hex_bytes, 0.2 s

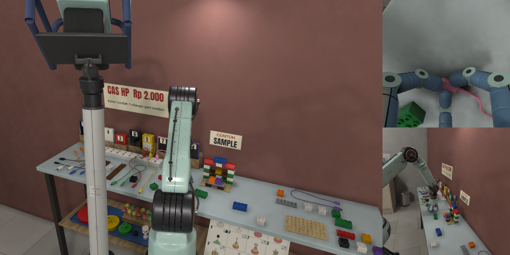R -18 827 1125, 0 100 -2, 4 2 100, 12, tips 0 -14 128, 13 5 133, -12 5 132. Base. Camera 829, 1 39 92, 100 -4 0

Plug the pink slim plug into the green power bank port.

800800800800800800E898008007D986580D8267A7826833800800800
